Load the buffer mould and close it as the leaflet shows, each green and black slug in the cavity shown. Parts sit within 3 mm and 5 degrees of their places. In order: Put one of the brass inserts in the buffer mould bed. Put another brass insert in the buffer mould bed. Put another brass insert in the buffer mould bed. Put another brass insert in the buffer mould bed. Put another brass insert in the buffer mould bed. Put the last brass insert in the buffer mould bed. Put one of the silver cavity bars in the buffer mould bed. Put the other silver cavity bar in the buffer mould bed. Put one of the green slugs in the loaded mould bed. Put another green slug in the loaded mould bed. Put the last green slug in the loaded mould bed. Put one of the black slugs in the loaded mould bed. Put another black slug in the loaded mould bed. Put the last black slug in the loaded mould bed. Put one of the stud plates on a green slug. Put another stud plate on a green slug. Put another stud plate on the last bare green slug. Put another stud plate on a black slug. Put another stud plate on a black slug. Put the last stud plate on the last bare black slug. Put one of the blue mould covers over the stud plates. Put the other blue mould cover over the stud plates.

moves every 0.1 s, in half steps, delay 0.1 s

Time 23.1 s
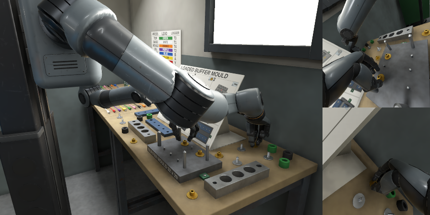C518 R588597443503600503571496571005t517536624i525559625m506557624r487540565e513531357 L518587436504600499404504529030t516476624i526430625m506429625r487458562e422561494

R497478497t502512496r500500497 L436484439502532501500r500501504
R483464482500502500500r500500497 L422492433502540501500
R464458466500506500500r500500497 L416498437500544500500
R441460450500508500500 L414504458499546502500
R423468446500508500500r500501497 L415508485499548502500
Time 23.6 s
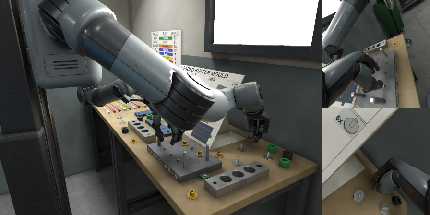C518 R582590438503600503573496568005t517537623i525559625m506557624r487540560e509529346 L499584421504600498419504559032t516477624i526429625m506429625r487459566e418560499

R405478457499506502500 L423516524500548500500
R397484472499506502500e452500439 L429520557500548500500
R393492486497506501500r500501498e453506452 L438520582500548500500
R396496496497506501500e454514466 L450516590500544500500e483420614
R416500498500506500500e462514478 L468512573500534500500e433464522
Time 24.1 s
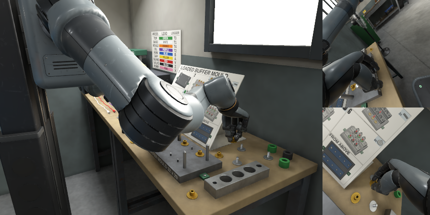C518 R556585429503600502577496564005t517537623i525559625m506557624r487542557e496531330 L480589433503600497452504588032t516477624i526429625m506429625r487459566e411546526

R440500499500504500500 L482506553502524501500e380518407
R450502496499504502500 L483506547501520503500e368538333
R452502495499504502500 L482510549503518503500e403524332
R451504499500504500500 L482512555504520502500e446510378
R436506502500506500500 L480512570504526502500e478502450
